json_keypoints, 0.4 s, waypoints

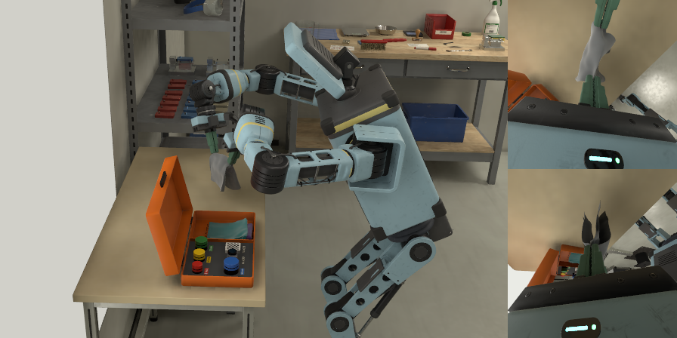R 551 -48 161, -23 41 -88, -82 -57 -5, 1. L 484 38 162, 31 -35 -88, -82 -57 -6, 2. Base. Camera 379 2057 1052, 1 -91 -41, -100 -3 3
{"right": {"points": [578.6, -97.6, 267.0, 559.7, -42.2, 161.7, 542.1, -54.4, 160.7]}, "left": {"points": [447.3, 79.9, 267.6, 475.5, 31.6, 160.9, 493.2, 44.0, 162.2]}, "base": [0.0, 0.0, 0.000]}

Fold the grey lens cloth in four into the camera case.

{"right": {"points": [578.7, -97.6, 268.2, 559.4, -42.9, 162.7, 542.9, -54.2, 161.7]}, "left": {"points": [447.6, 80.5, 268.8, 476.6, 32.8, 162.1, 493.0, 44.2, 163.4]}, "base": [0.1, 0.2, 0.000]}
